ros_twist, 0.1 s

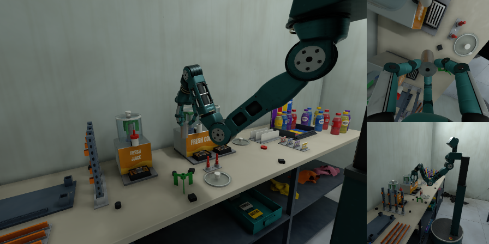R 522 152 251, 10 1 -99, -99 13 -10, 32, tips 0 -24 152, 21 12 153, -21 12 152. Base. Camera -184 528 452, 86 -45 -24, -47 -88 -4

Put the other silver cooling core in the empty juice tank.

twist: {linear: {x: 0.163, y: -0.052, z: 0.172}, angular: {x: 0.07, y: -0.03, z: -0.17}}
gripper: {position: 0.017}
thumb: {thumb_x: 0.000, thumb_y: 0.000, thumb_z: 0.000}
index: {index_x: 0.000, index_y: 0.000, index_z: 0.000}
middle: {middle_x: 0.000, middle_y: 0.000, middle_z: 0.000}
cmd_vel: {linear: {x: 0.000, y: 0.000}, angular: {z: 0.00}}
